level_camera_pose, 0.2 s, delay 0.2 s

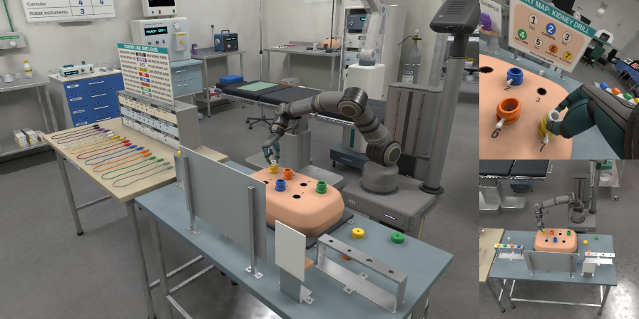R 113 593 1316, 16 94 -30, -89 0 -46, 10, tips 13 24 104, 13 55 105, 6 38 53. Base. Camera 757, -2 40 92, 100 4 0
R528648579516594470411500454010t500500500i500500500m500500500 B500500500

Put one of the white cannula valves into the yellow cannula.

R528650579516594470411500454000t501510497i501491497m500500501
